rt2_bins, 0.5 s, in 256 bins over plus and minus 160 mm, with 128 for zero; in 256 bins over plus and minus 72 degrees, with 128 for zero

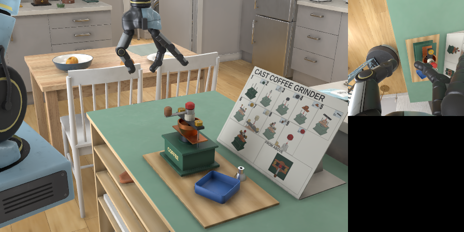R 595 271 1109, 0 0 -100, 90 -43 0, 42, tips 0 -34 176, 30 124 157, 0 31 178, -30 124 157. Camera -69 -703 1445, 58 71 -39, 78 -63 0

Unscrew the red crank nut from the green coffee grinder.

0 153 98 116 128 128 92 184 128 128 128 128 128 128 128 128 128 128 128 128
